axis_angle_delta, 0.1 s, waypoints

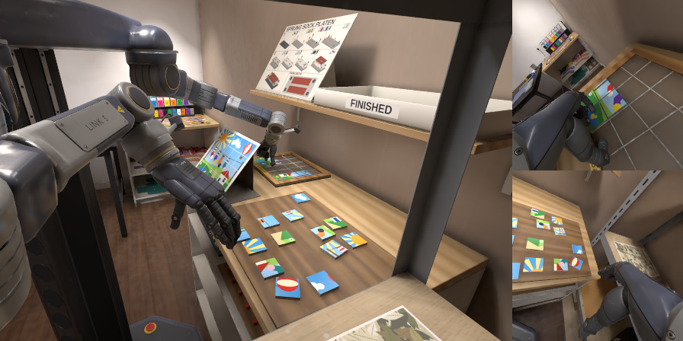R 343 -80 174, 0 0 -100, 100 0 0, 96, tips 15 -12 123, 21 106 124, 4 106 125, -13 107 122, -28 104 102. L 309 644 30, 1 0 -100, 56 -83 0, 36, tips 15 -12 111, 15 -82 113, 6 -44 71, -10 -40 63, -22 -40 57. Base. Camera 535 -444 458, -23 89 -39, 97 26 1

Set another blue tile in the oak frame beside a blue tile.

right position: 0.0 -0.1 0.0; rotation: 0.80 -0.60 -0.04 0.1
left position: 7.2 -7.5 -0.1; rotation: 0.04 -0.12 -0.99 13.7; gripper: 3.5; thumb: 0.0 0.0 0.0; index: 0.0 0.0 0.0; middle: 0.0 0.0 0.2; ring: 0.0 0.0 0.3; little: 0.1 0.0 0.2
base: 0.0 0.0 0.0
